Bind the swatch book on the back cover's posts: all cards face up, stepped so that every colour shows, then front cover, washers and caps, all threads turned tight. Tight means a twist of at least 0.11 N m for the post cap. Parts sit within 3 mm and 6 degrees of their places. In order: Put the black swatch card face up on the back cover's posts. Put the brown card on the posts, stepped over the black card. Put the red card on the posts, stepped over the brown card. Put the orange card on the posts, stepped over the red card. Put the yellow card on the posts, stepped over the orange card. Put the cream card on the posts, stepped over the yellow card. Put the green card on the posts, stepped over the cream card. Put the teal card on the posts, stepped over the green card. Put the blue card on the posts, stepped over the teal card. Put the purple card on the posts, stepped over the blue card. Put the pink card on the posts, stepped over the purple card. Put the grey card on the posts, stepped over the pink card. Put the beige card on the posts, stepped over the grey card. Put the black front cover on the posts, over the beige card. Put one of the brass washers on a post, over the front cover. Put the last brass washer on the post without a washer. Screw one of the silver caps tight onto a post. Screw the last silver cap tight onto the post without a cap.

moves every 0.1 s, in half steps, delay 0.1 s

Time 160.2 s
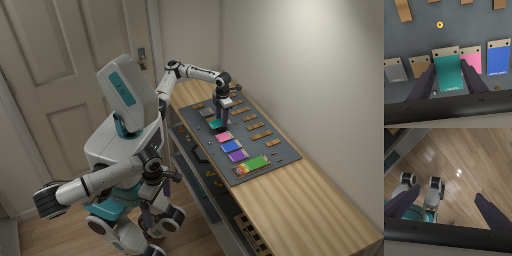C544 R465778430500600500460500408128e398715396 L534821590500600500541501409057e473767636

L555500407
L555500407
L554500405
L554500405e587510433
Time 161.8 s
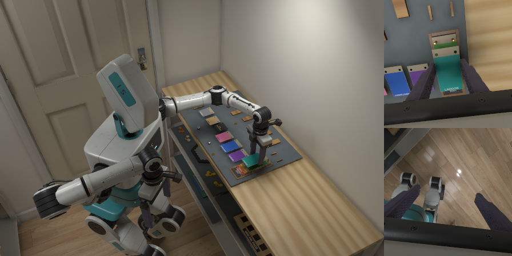C544 R465778430500600500461500408128e398716396 L569823529500600500541500409057e527774588

L519502509
L531504515500498500500
L524506512
L512506506
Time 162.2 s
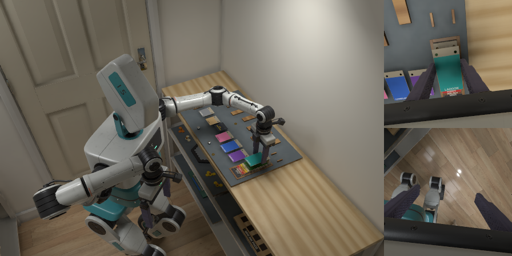C544 R465778430500600500460500408128e398716396 L574823530500600500542500409057e527774587

L504508502
L501514502
L501520502
L500524500
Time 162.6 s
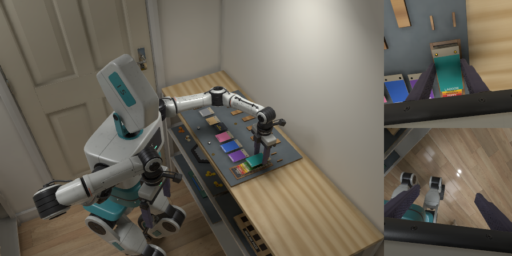C544 R465778430500600500460500408128e398716396 L575826531500600500542500409057e527774587

L500522500
L500516500500500500510
L500508500500500500506
hold
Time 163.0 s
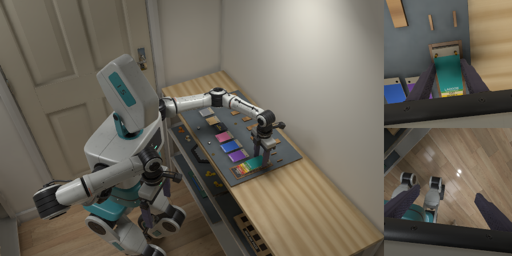C544 R465778430500600500460500408128e398716396 L575830531500600500542500409057e527776587

hold
hold
hold
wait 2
L492470506
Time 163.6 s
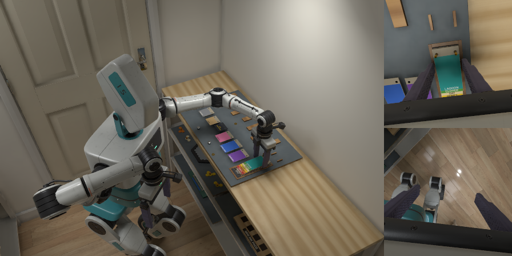C544 R465778430500600500460500408128e398716396 L575830531500600500542500409063e527776587

L480442517e494474519
L456454542e478480554
L436484568e461498581
L425500577e449504590
